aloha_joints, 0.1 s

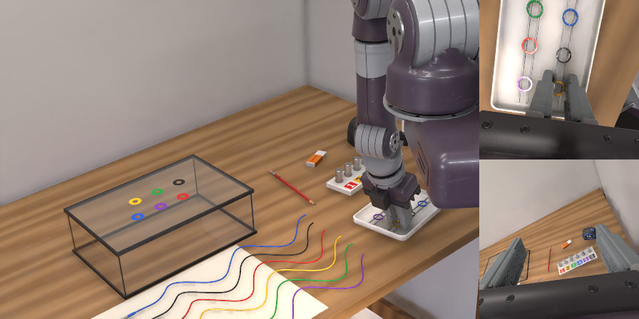R joints -9 2 60 95 -49 -51 -138, 500 10 395, 63 69 -37, 59 -73 -36, 94. L joints 10 42 85 57 136 25 -8, 348 176 21, 28 -25 -93, -66 -75 0, 19. Torso joints 834. Camera -928 407 864, 88 5 -48, 1 -100 -7
[0.182, 0.735, 1.485, 0.993, 2.367, 0.432, -0.145, 0.21, -0.149, 0.033, 1.040, 1.655, -0.849, -0.896, -2.414, 1.00, 0.834]

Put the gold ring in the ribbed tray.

[0.185, 0.739, 1.482, 0.991, 2.363, 0.431, -0.144, 0.37, -0.149, 0.033, 1.040, 1.655, -0.850, -0.896, -2.413, 1.00, 0.834]
